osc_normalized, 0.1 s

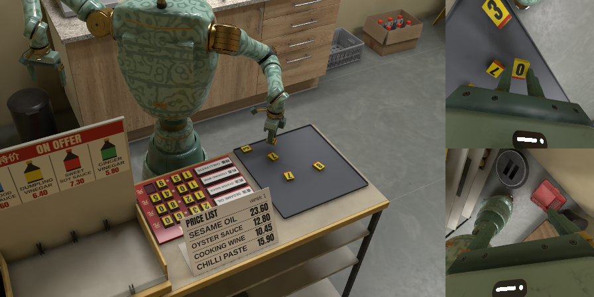R 272 -388 1100, 0 0 -100, 0 -100 0, 110. L 109 459 857, 0 0 -100, -98 19 0, 29. Base. Camera 1574 554 2140, -72 -15 -68, -22 97 3

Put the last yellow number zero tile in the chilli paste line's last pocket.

[0.000, 0.000, 0.000, 0.000, 0.000, 0.000, -1.00, 0.149, -0.067, 0.005, 0.001, 0.001, 0.181, 1.00, 0.000, 0.000, 0.000]
